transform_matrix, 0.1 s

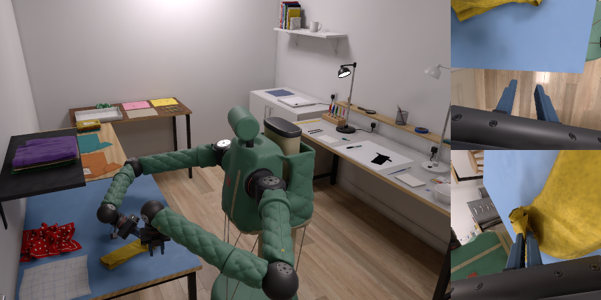R 615 54 42, -71 34 -61, 55 -27 -79, 5. L 619 295 140, -3 -17 -99, -98 17 1, 31. Base. Camera 838 1439 1065, -38 -84 -40, -91 41 0
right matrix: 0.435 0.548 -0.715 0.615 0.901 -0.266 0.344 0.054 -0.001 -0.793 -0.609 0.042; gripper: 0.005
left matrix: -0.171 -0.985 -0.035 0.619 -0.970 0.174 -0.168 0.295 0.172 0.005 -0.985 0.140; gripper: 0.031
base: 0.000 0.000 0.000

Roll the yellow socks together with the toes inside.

right matrix: 0.435 0.528 -0.730 0.617 0.901 -0.258 0.350 0.053 -0.003 -0.809 -0.588 0.040; gripper: 0.000
left matrix: -0.171 -0.985 -0.035 0.619 -0.970 0.174 -0.168 0.296 0.172 0.005 -0.985 0.140
